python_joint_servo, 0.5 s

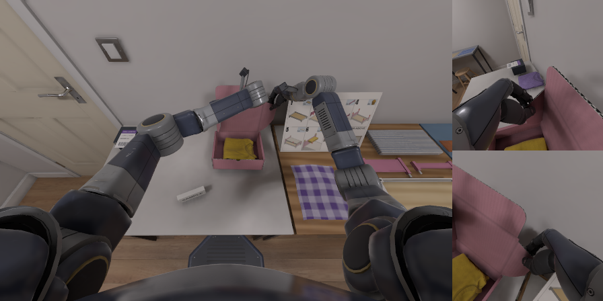R joints 35 56 -47 71 50 -66 7, 658 -205 1011, 6 26 -96, 98 16 11, 0, tips 14 43 123, 20 56 125, 6 54 123, -10 43 56, -22 42 51. L joints -12 74 -74 47 24 -111 147, 620 32 1007, 44 6 -90, 2 -100 -6, 0, tips 19 -40 124, 25 -56 127, 6 -51 124, -10 -43 55, -22 -42 50. Torso joints 638. Base. Head 0 56. Camera 104 -2 1487, 56 0 -83, 0 -100 0
right.servo_j([0.618, 0.974, -0.828, 1.239, 0.880, -1.153, 0.116])
right.gripper.move(0.000)
right.move_thumb(0.014, 0.043, 0.123)
right.move_index(0.020, 0.056, 0.125)
right.move_middle(0.006, 0.054, 0.123)
right.move_ring(-0.010, 0.043, 0.056)
right.move_little(-0.022, 0.042, 0.051)
left.servo_j([-0.210, 1.294, -1.284, 0.814, 0.420, -1.933, 2.564])
left.gripper.move(0.000)
left.move_thumb(0.019, -0.040, 0.124)
left.move_index(0.025, -0.056, 0.127)
left.move_middle(0.006, -0.051, 0.124)
left.move_ring(-0.010, -0.043, 0.055)
left.move_little(-0.022, -0.042, 0.050)
torso.move(0.638)
base.move(0.000, 0.000, 0.000)
head.move(0.000, 0.978)

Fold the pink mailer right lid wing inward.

right.servo_j([0.612, 0.975, -0.829, 1.237, 0.885, -1.153, 0.116])
right.move_thumb(0.018, 0.068, 0.111)
right.move_index(0.020, 0.038, 0.118)
right.move_middle(0.005, 0.043, 0.118)
right.move_little(-0.021, 0.041, 0.051)
left.servo_j([-0.369, 1.342, -1.241, 0.518, 0.437, -1.882, 2.586])
left.move_thumb(0.016, -0.052, 0.120)
left.move_index(0.022, -0.046, 0.123)
left.move_middle(0.005, -0.046, 0.122)
